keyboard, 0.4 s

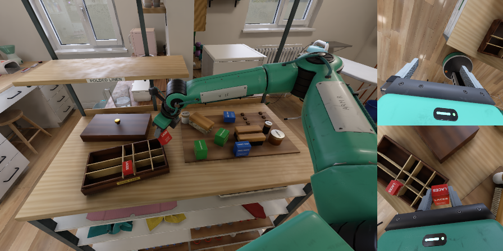R -111 419 477, -37 90 21, 46 -2 89, 42. L -580 273 168, 0 100 0, 92 0 38, 110. Base. Head -23 39. Camera 540, 0 63 77, 100 0 0

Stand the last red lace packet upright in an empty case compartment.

R> a6 s14 i5 e12 j9 x8
